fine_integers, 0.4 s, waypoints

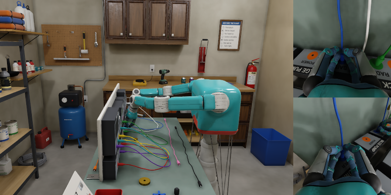R 610 -247 47, 15 64 -75, 65 52 56, 9, tips 0 -8 122, 10 0 123, 0 15 124, -14 0 124. L 584 -7 48, 24 -14 -96, -74 62 -28, 8, tips 0 7 122, 8 0 122, 0 -14 123, -14 0 124. Base. Camera 364 1468 626, 6 -97 -24, -100 -7 2
61044,-24724,4747,-10645,-26374,-10496,890,0,-754,12194,988,0,12314,0,1476,12369,-1368,0,12376,58401,-661,4802,-12602,26795,-3504,828,0,749,12173,815,0,12237,0,-1418,12333,-1414,0,12360,0,0,0

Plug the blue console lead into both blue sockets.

60838,-24768,4676,-10785,-26413,-10720,0,0,778,11140,-1578,0,10444,0,-1207,10583,1341,0,10475,58191,-700,4741,-12556,26624,-3647,0,0,-741,11186,-1574,0,10547,0,1256,10639,1283,0,10562,21,0,0
